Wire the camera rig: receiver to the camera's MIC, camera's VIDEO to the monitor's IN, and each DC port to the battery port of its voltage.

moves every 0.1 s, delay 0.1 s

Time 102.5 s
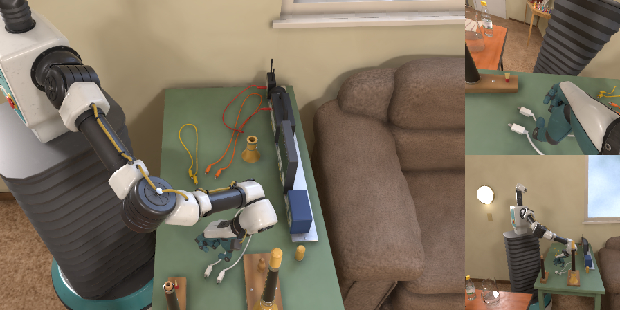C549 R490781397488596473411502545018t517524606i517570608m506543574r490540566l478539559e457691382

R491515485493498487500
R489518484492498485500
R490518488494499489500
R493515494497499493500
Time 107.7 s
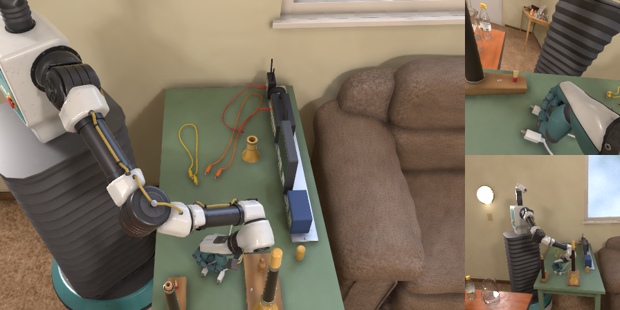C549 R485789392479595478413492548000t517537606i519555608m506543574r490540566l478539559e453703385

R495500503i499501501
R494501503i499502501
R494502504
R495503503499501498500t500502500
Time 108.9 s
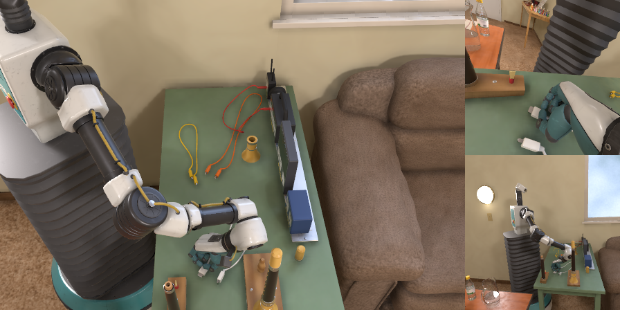C549 R483791393482595476413495548000t518539606i519556607m506543574r490540566l478539559e451701383

Rt500499501
hold
hold
R500498500500499501500
Rt499499501
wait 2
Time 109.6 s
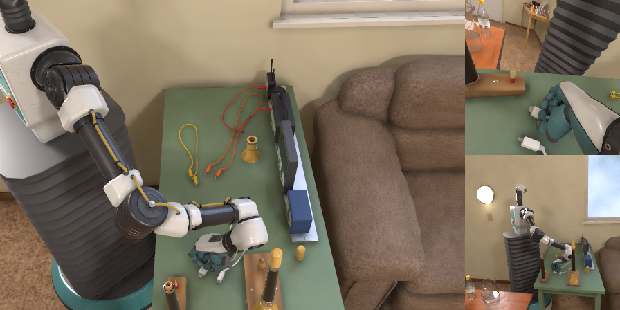C549 R483791393481595476412495548000t518538606i519556607m506543574r490540566l478539560e451702384

hold
Rt500499501
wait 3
R502498499500501500500
R504498497500502500500
R505498497500502500500
R505499498500502500500t500499500
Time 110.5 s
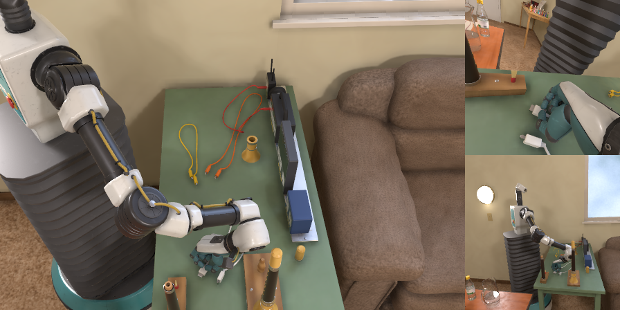C549 R485791392481595477413494550000t518538607i519556607m506543574r490540566l478539560e452703384

R503499499
Rt500492500i499506500
Rt500491501
R499498500501500502500t500492500
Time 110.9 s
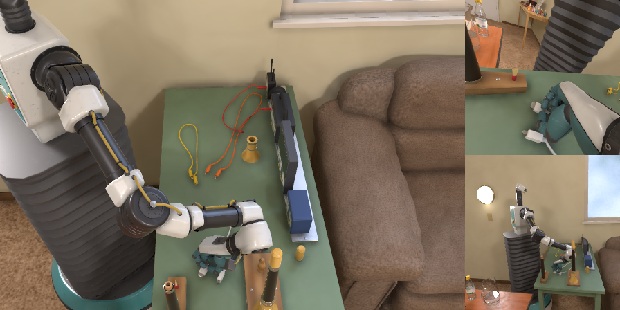C549 R485791391480595477414494550004t518533607i518560607m506543574r490540566l478539560e452704385

R500498500502500504500t500499500
R500498501503500506500
R499498501504500507500t500502500
R498498502505500508500
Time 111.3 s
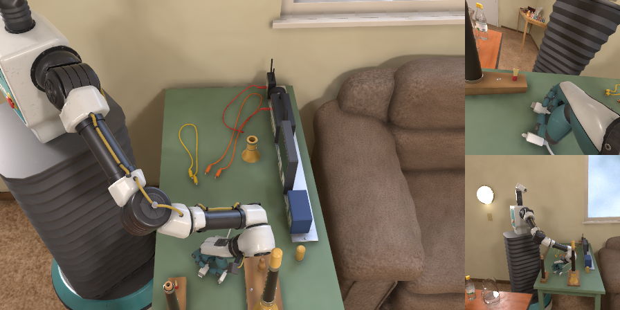C549 R485791391473595482415486550006t518532607i518562607m506543574r490540566l478539560e453709390

R496498503503500506500
R494498504
R494498503
R495499503
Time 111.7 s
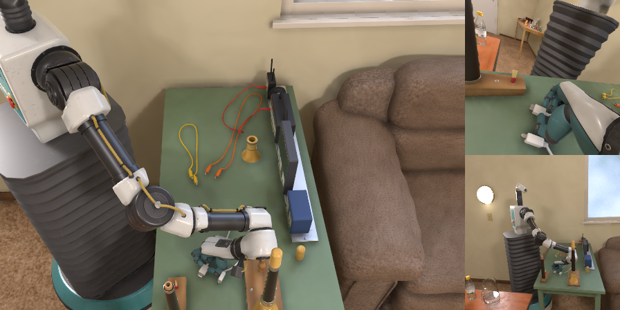C549 R483791393468594484416480550006t518532607i518562607m506543574r490540566l478539560e453711392

R496499503
R497499502t500499500i500502500
R498499501
hold
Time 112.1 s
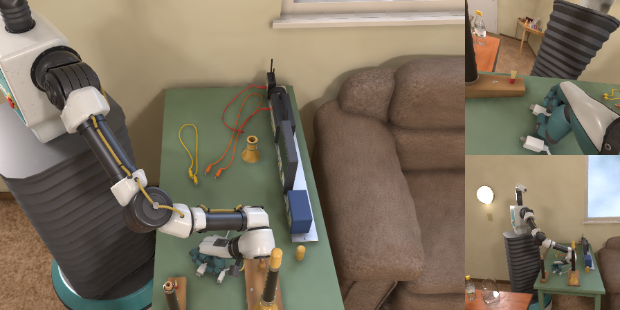C549 R483791393468594484416480550007t518531606i518563607m506543574r490540566l478539560e453711391

R498499502t500499500
R498499502
R498500502
R498500501499500499500
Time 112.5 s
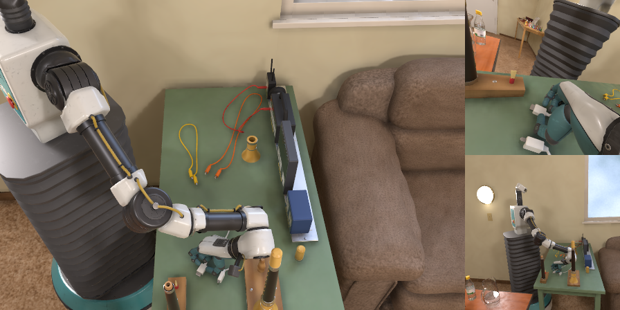C549 R482792393468594484416480550008t518531606i518564607m506543574r490540566l478539560e453711391

R498500501497500495500
R498499501495500491500
R498498501496500493500
Ri499500500
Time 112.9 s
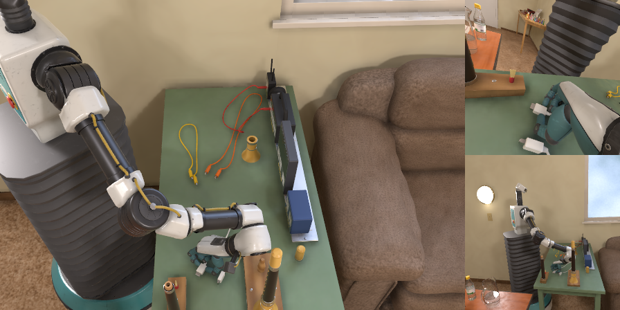C549 R482792393476595479414490550008t518530607i518564607m506543574r490540566l478539560e451706386

hold
hold
hold
hold
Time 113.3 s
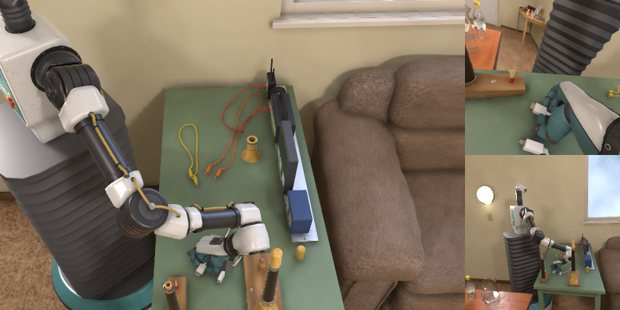C549 R482793393476595479414490550008t518530606i518564607m506543574r490540566l478539560e451706386

R500498501498500496500t500505500
R499497501496500493500
R499497501496500493500t500502500
R499498501497500495500t500501498i500497499m500500499r500500499
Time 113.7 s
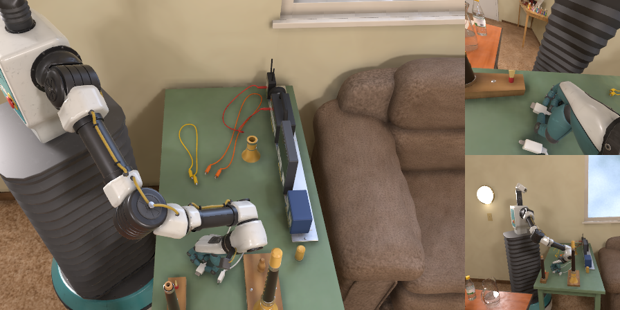C549 R482792393483595475414498551006t517533607i517565608m506543574r490540566l478539560e451701383

Rt500504497i501494498m500500497r500500497l501500497
Rt501507496i502492497
R499498501m500500497r500500497
Rm500500497r500500497l501500497
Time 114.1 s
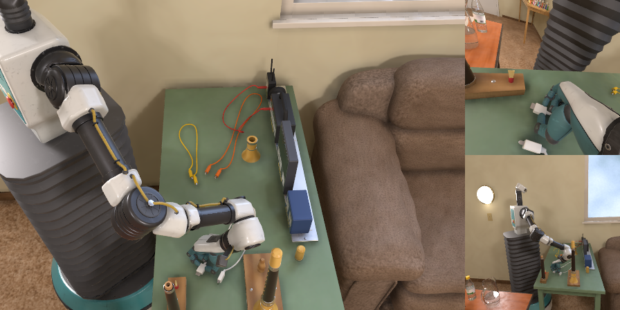C549 R483792393485595474414500551006t517532606i519563607m506543571r490540563l479539557e451700382

Ri501493497m500500497
Rm500500497r500500497
Rm500500497r500500497l500500498
R501492503
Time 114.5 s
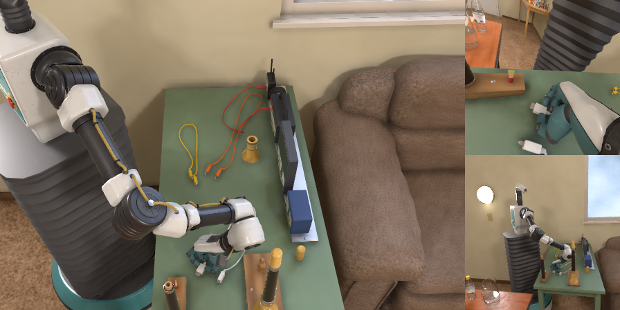C549 R482792393485595474414500551006t518532606i519563607m507543567r490540560l479539554e451699382

R503482506m500500497r500501498l500501498
R509474517499503499500
R517472532498509497500
R524474544498515495500m500501498r499501499l500501499
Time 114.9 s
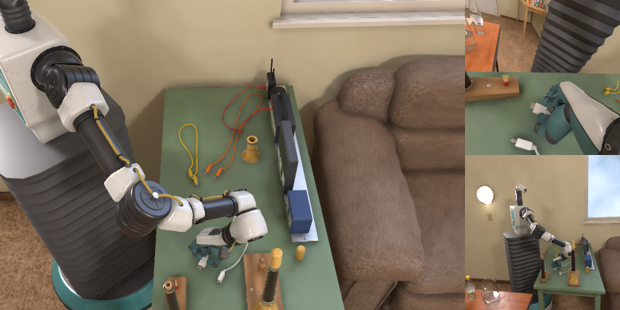C549 R488783402486595474418503557006t518532606i519563607m507544564r490541558l479540552e456691381

R528478550497519494500
R530479554496521493500
R528479554496521493500m500501499r500501499l500501499
R527476554496522493500
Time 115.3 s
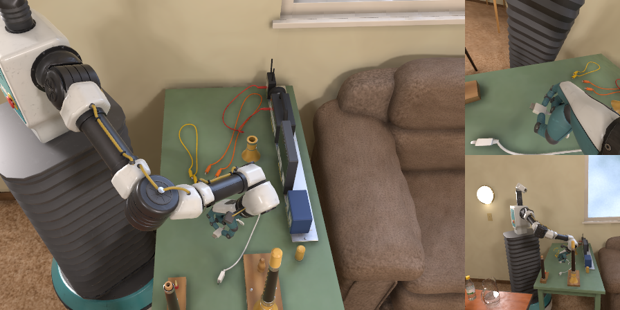C549 R498776420486595473435512575007t518532606i519563607m507545563r490542557l478541551e459694385

R525473554495524494500
R523471552493526494500
R521470551492528493500
R518471546491529493500
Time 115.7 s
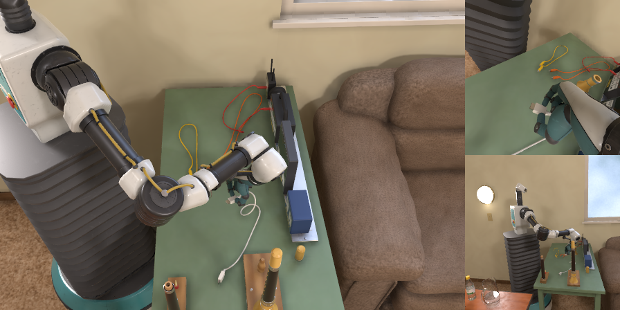C549 R508765441484594469467524591007t518532606i519563607m506545562r490542556l478542551e461701391

R515474542491530492500
R513479535492531492500
R510483529492531492500
R508487524493531492500
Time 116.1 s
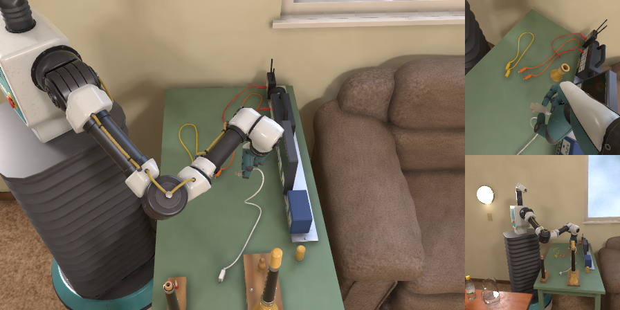C549 R514756455480592466510537592007t518532606i519563607m506545562r490542556l478542551e462710399

R506491520494531492500
R506494517496532493500
R505496514497531493500
R505497512497531493500
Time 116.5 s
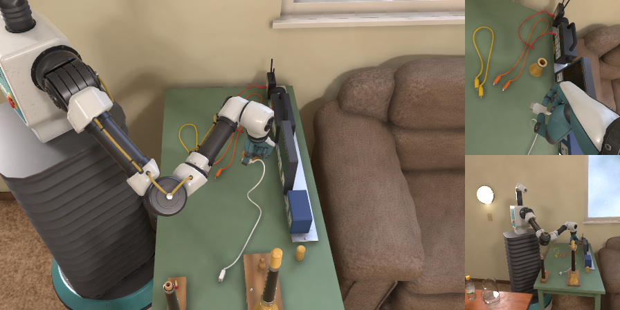C549 R517754463474592471557539573007t518532606i519563607m506545562r490542556l478542551e460718406

R505498510498532493500
R505500508499532493500
R504501507500532493500
R503503505501532494500
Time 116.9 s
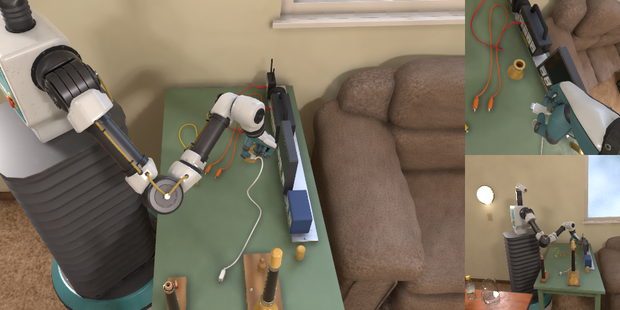C549 R519754466472594481583534544007t518532606i519563607m506545562r490542556l478542551e456727414

R503504504501532494500
R502505503501531494500
R502506503501532494500
R501506503502531494500
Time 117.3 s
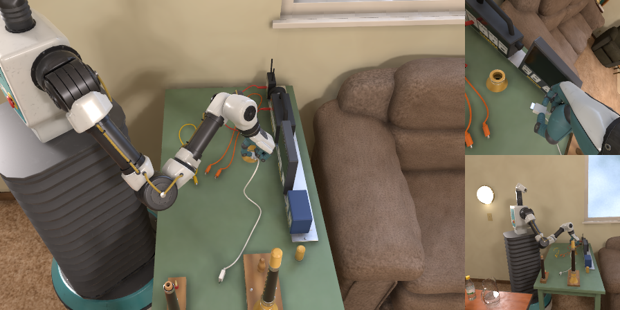C549 R520757468475597497597525498007t518532606i519563607m506545562r490542556l478542551e450734423

R501508502502532494500
R500509501502531494500
R500510502502532494500
R499511502501532493500
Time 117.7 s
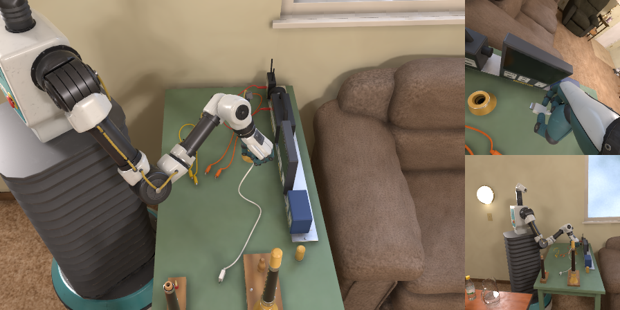C549 R521761469485598510588518456007t518532606i519563607m506545562r490542556l478542551e445739432

R498513503501532493500
R497514504501531493500
R496515505501531492500
R495516507500531491500
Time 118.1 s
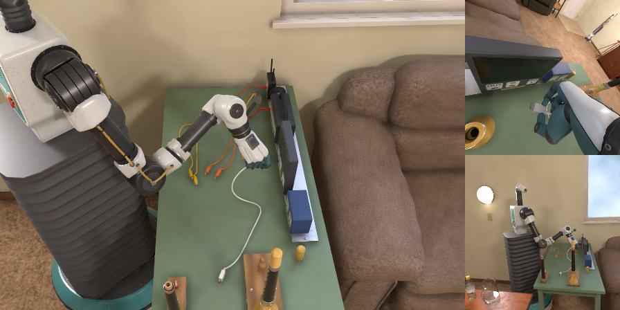C549 R521768471501599515562511422007t518532606i519563607m506545562r490542556l478542551e439743443

R495518509499531491500
R495519512498530490500
R494520513498527490500
R493518513498523490500
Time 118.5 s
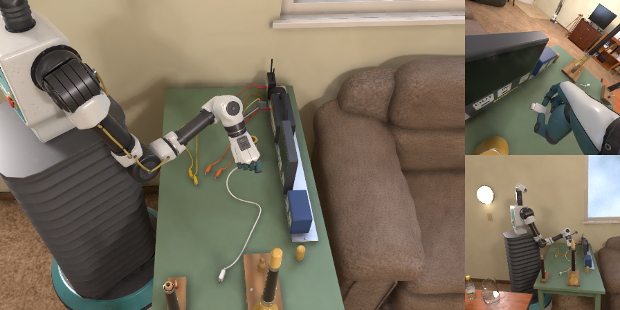C549 R520775475517598509532504405007t518532606i519563607m506545562r490542556l478542551e434743456

R495515512498520491500
R496512510499516493500
R497508508499511495500
R497505505499506497500
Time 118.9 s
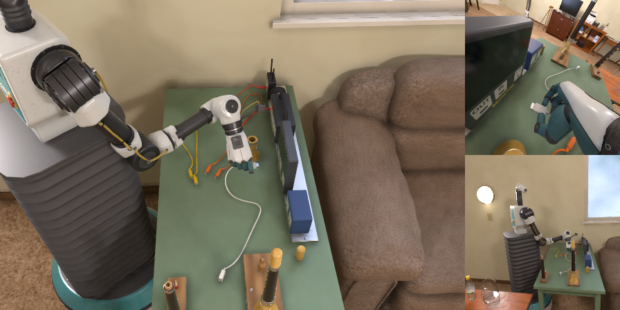C549 R519781479528596502509499400007t518532606i519563607m506545562r490542556l478542551e433742464

hold
R498499501500501500500
hold
R499498500
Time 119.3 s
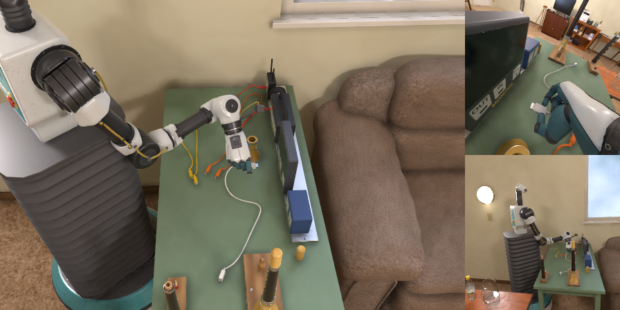C549 R519782479529596501506499400007t518532606i519563607m506545562r490542556l478542551e433742465

hold
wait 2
R508498501
R517498501
R524498501
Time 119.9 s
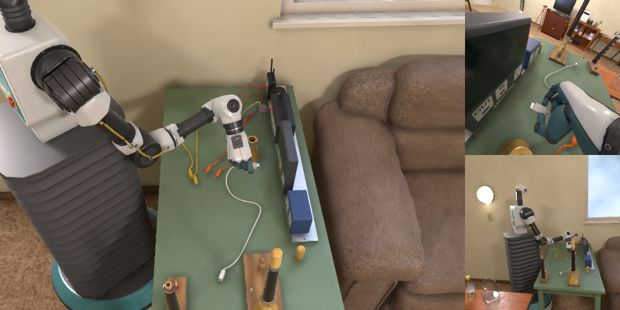C549 R523782480529596501506499400007t518532606i519563607m506545562r490542556l478542551e437741466

R526499501499499500500
R525499502
R522498502
R518497502
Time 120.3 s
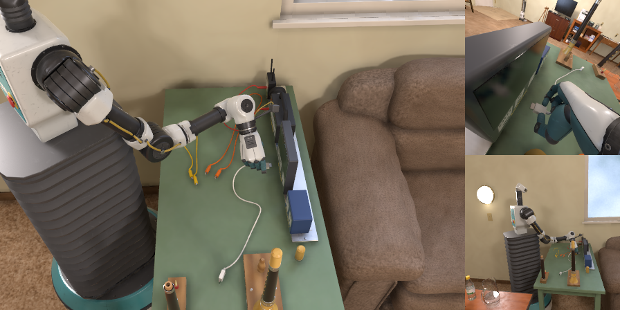C549 R533782480529596500507498400007t518532606i519563607m506545562r490542556l478542551e445736468

R514497501
R511498500
R508498500
hold
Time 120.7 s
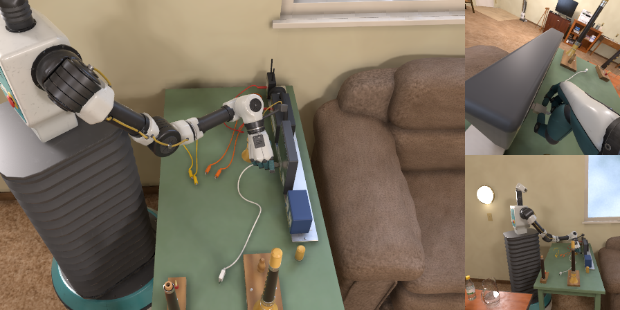C549 R538782480528596500507498400007t517532606i519563607m506545562r490542556l478542551e450733470

hold
R500498501
hold
hold
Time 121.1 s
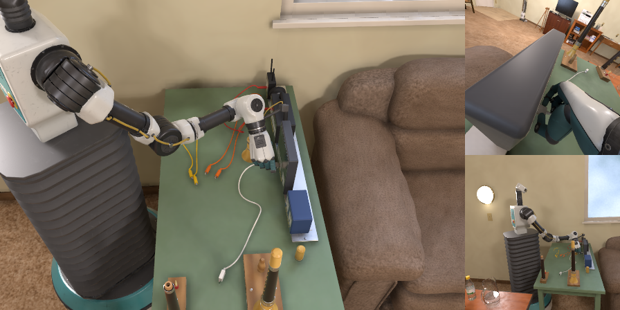C549 R538782480529596500507498400007t517532606i519563607m506545562r490542556l478542551e450733470

R500499501
R500500501
hold
hold
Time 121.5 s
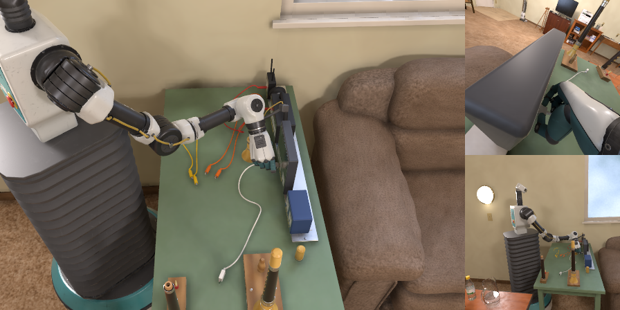C549 R538782480529596500507498400007t517532606i519563607m506545562r490542556l478542551e450733470

hold
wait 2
Rt502515493i502486493m500499502r500500501l500499501
R501498500t504524485i504477485
R503498501500502500500t505529480i506473480m500500501r500501500
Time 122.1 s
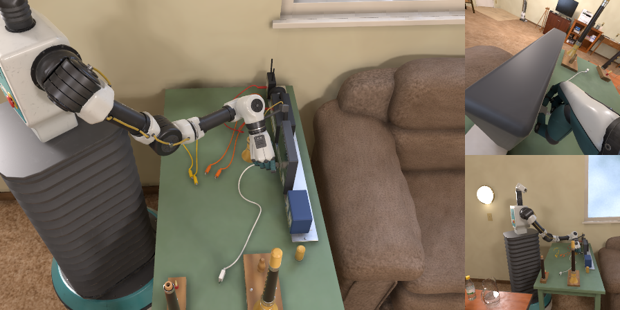C549 R538782480529596500507498400006t517533606i518563608m506545563r490542557l478541551e451733470

R505498501500506500500l501500500
R505498502500508500500m500501499
R505498501500508499500t506529479m500500499l500501499
R505498501500507499500r500500499
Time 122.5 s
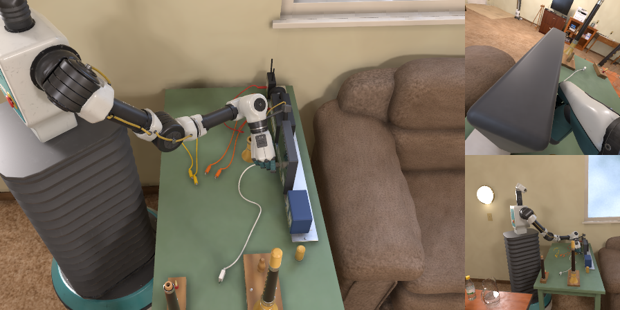C549 R539782481528596498499498400006t515533606i518564607m506545563r490543557l478541551e454729473

R504498501500505499500
R503497501500503500500
hold
R503497500
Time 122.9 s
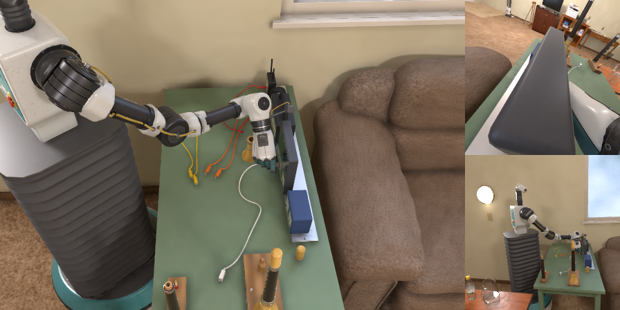C549 R540782481528596496493498400006t513534606i518564608m506545563r490543556l478542551e456727474

hold
hold
hold
R504497500500501499500
R505497500500502499500
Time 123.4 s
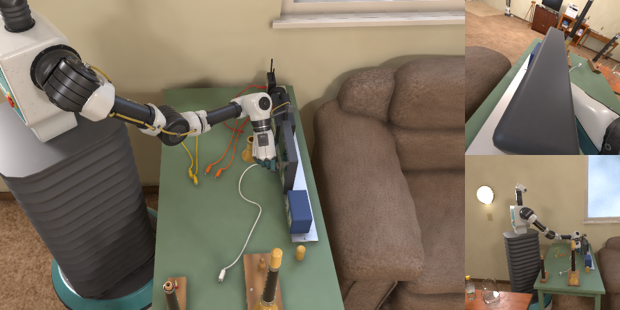C549 R540782481528596496492498400006t513534606i518564608m506545563r490543556l478542551e456727475

R506497501500502499500
R507497501501502499500
R507497500501502500500
R505497500500501500500t510528480i507471479
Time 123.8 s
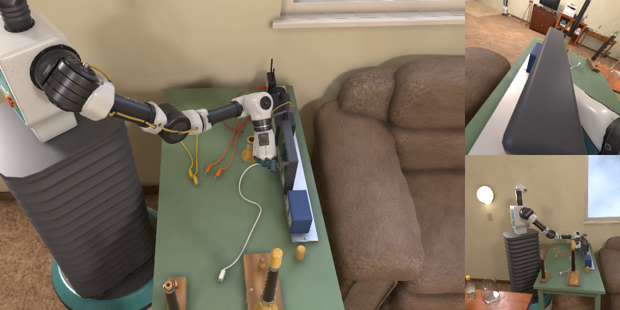C549 R541782481528596496490499401006t513534606i517564608m506545563r490543556l478542551e458725476

R504496500
Rt508528480
hold
hold
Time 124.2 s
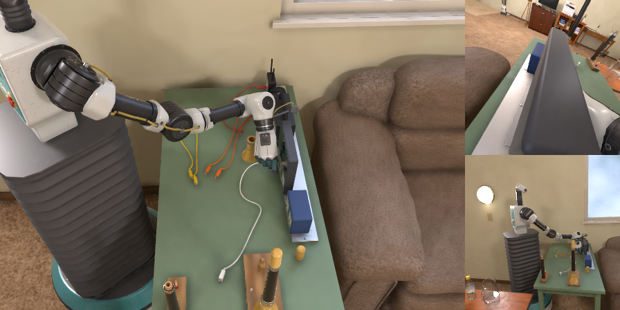C549 R542782481528596495489498401006t514534606i517564608m506545563r490543556l478542551e459724476

R503497500
hold
hold
hold
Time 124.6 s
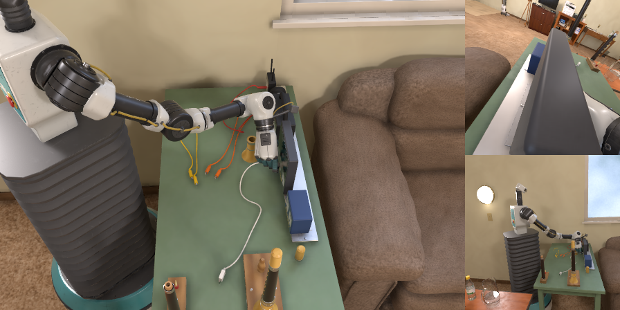C549 R542782481528596495489498401005t513534606i518564608m506545563r490543556l478542551e459724476

hold
hold
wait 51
R499498500
R498498499
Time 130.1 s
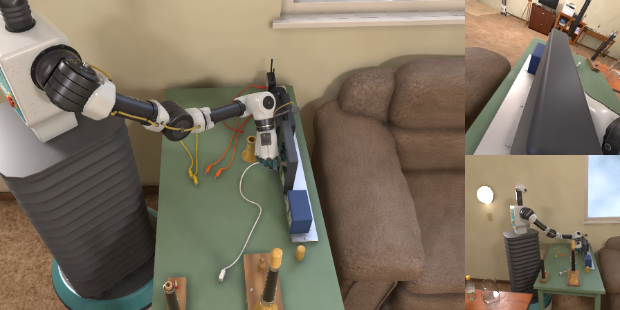C549 R542782481528596495489498401005t512534606i518564608m506545563r490543556l478542551e459724476

R497498499
R496498499
hold
hold
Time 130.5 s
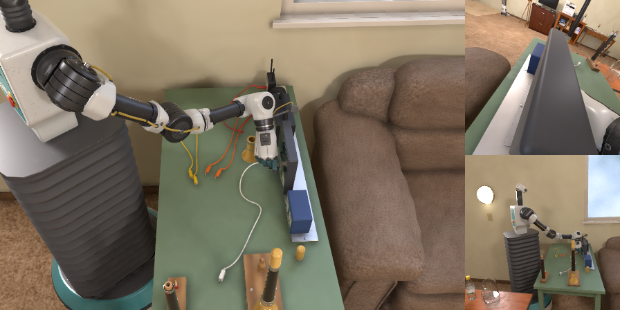C549 R541782481529596495489498401005t513534606i518564608m506545563r490543556l478542551e458725476

hold
hold
hold
R500498500
R501498500
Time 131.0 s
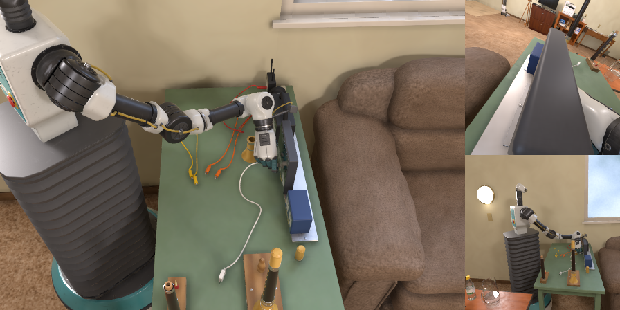C549 R541782481529596495489498401005t513534606i518564608m506545563r490543556l478542551e458725476

R502497500
R503497500
R504498500
hold
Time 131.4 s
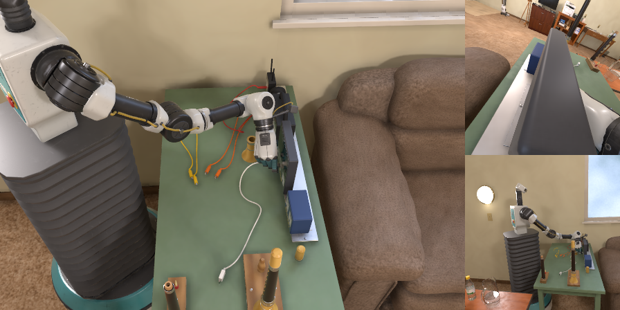C549 R542782481528596495489498401005t513534606i518564608m506545563r490543556l478542551e459724476

hold
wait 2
R502497500
R501497500
R500497500
